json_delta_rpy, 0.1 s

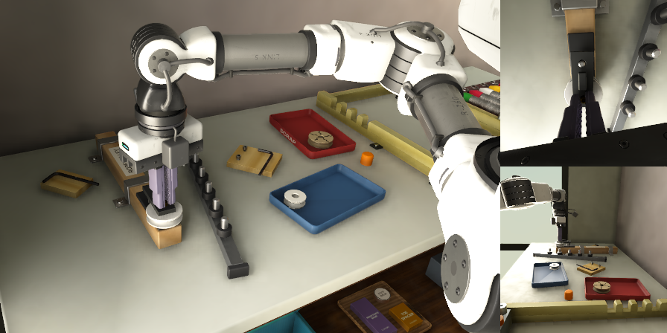R 664 166 83, 1 0 -100, 18 -98 0, 7. Camera 110 376 505, 71 -47 -52, -51 -86 6

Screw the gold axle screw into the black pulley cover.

{"arm": {"position": {"x": 0.0, "y": 0.1, "z": 0.0}, "rotation": {"roll": 0.0, "pitch": 0.0, "yaw": -7.0}, "grip": 0.04}}
